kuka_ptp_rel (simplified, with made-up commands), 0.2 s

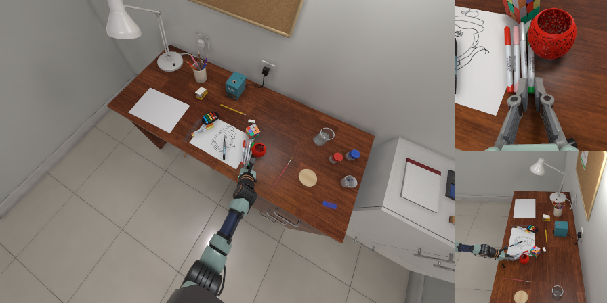R joints -1 3 78 20 -35 153, 512 58 771, 72 22 -66, 28 -96 0, 9. Torso joints 323. Base. Camera 248 28 1580, 31 18 -93, 50 -86 0

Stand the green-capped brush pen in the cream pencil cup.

GRIP(0.0)
